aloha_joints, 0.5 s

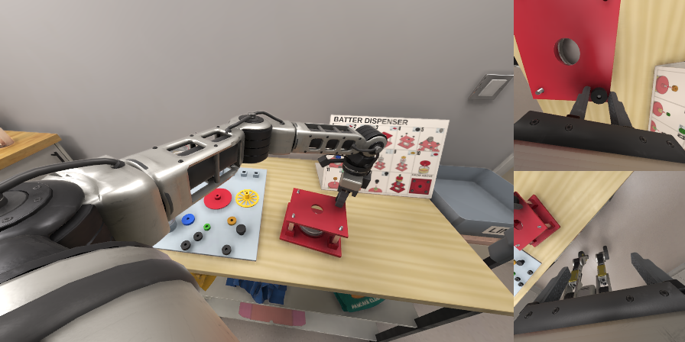R joints 116 48 -93 115 -67 97 -112, 365 -172 330, 0 0 -100, 0 -100 0, 110. L joints 82 12 -91 56 -95 84 145, 560 77 118, 0 0 -100, 98 18 0, 33. Torso joints 466. Base. Head 39 39. Camera 107 54 531, 60 49 -63, 63 -78 0
[1.438, 0.204, -1.592, 0.978, -1.654, 1.459, 2.531, 0.30, 2.030, 0.837, -1.625, 2.010, -1.169, 1.697, -1.952, 1.00, 0.466, 0.000, 0.000, 0.000, 0.678, 0.682]

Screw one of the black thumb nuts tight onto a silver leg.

[1.439, 0.205, -1.596, 0.981, -1.653, 1.456, 2.333, 0.15, 2.030, 0.838, -1.625, 2.010, -1.169, 1.697, -1.952, 1.00, 0.466, 0.000, 0.000, 0.000, 0.678, 0.682]
